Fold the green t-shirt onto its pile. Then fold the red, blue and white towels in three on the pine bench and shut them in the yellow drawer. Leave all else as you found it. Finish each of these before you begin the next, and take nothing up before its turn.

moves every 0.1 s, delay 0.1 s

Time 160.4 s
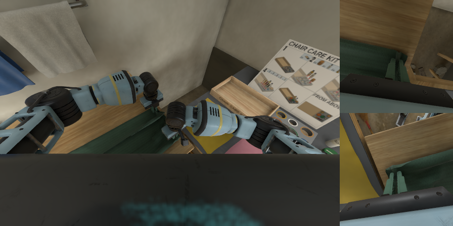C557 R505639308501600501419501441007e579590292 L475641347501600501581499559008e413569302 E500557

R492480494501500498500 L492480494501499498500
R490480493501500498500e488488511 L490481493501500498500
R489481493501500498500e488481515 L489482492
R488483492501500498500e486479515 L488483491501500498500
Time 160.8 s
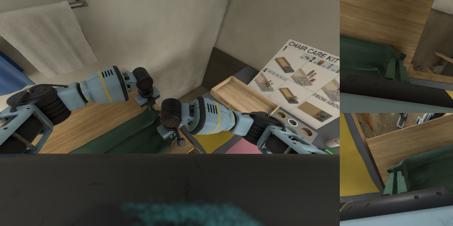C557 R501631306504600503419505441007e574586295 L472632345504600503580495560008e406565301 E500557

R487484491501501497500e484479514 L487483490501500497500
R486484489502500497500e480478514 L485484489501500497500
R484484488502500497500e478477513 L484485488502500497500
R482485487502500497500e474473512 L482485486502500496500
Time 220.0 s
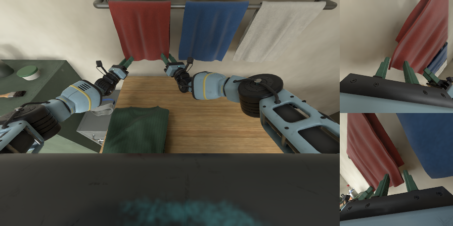C557 R493586406449476583575535556031e562561308 L442593405553476581574465442031e396575292 E500557

hold
R500500500500500500490 L500500500500500500487
R500500500500500500490
R500500500500500500496
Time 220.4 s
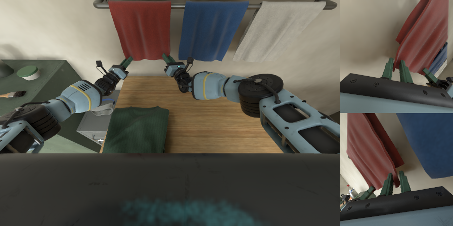C557 R493586406449476583575535556015e562561308 L442593405553476581574465442012e396575292 E500557

hold
R500500500500500500494 L500500500500500500494
R500500500500500500494 L500500500500500500494
hold
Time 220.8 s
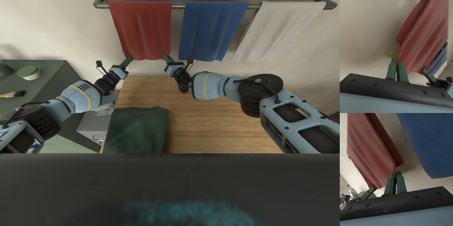C557 R493586406449476583575535556005e562561308 L442593405553476581574465442004e396575292 E500557

hold
hold
hold
hold
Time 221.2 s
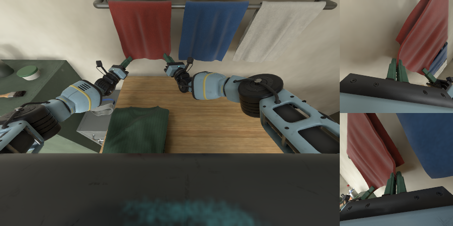C557 R493586406449476583575535556005e562561308 L442593405553476581574465442004e396575292 E500557

hold
hold
hold
hold
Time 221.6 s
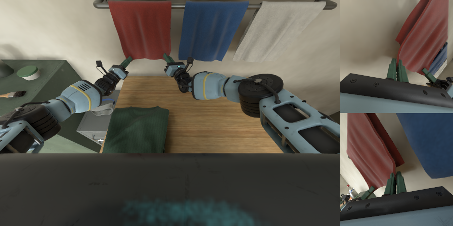C557 R493586406449476583575535556005e562561308 L442593405553476581574465442004e396575292 E500557

hold
hold
hold
hold
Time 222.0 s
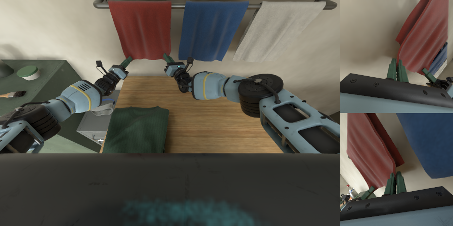C557 R493586406449476583575535556005e562561308 L442593405553476581574465442004e396575292 E500557

hold
hold
hold
hold
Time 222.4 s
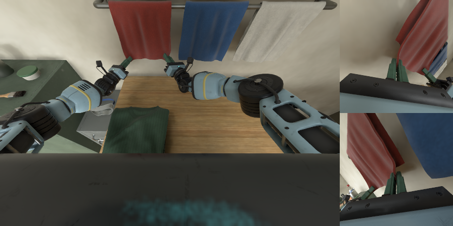C557 R493586406449476583575535556005e562561308 L442593405553476581574465442004e396575292 E500557

hold
hold
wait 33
R500500500500500500497 L500500500500500500497
hold
